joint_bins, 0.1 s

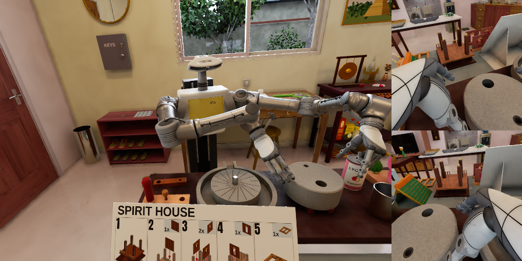R joints 88 22 -61 89 -139 80 -58, 665 182 129, 27 58 -77, 91 -42 0, 104, tips 9 -10 133, 25 112 135, 7 113 135, -11 113 131. L joints 60 67 -32 80 100 -71 16, 738 374 155, -12 -46 -88, -96 26 -1, 74, tips 9 11 133, 17 -112 134, 7 -47 80, -11 -43 71. Torso joints 639. Base. Camera 1190 -240 570, -90 14 -41, 19 98 -7

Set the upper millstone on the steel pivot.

128 128 128 128 128 128 128 255 128 128 128 128 128 128 128 128 128 128 128 128 127 126 127 126 128 127 124 184 128 128 128 128 128 128 128 128 128 128 128 128 128 128 128 128
